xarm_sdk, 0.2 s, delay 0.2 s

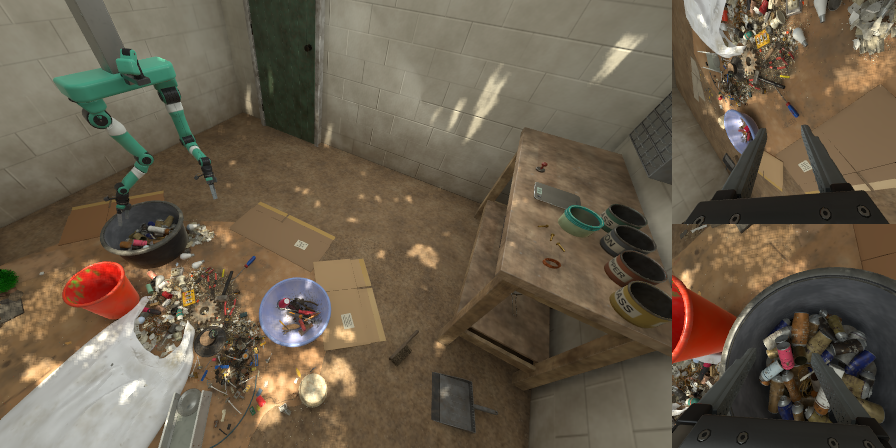R -26 -393 366, -5 -40 -91, -68 68 -26, 80. L 355 68 468, 50 -32 -80, -64 49 -60, 50. Base. Camera 1729 -603 1716, -34 58 -74, 82 56 7
right.set_servo_cartesian([-26.0, -393.3, 366.4, -163.9, -17.8, -140.2])
right.set_gripper_position(849)
left.set_servo_cartesian([355.0, 68.2, 467.8, -143.3, 2.3, -125.9])
left.set_gripper_position(526)
base.move(0.0, 0.0, 0.0)

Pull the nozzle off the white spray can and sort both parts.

finish()
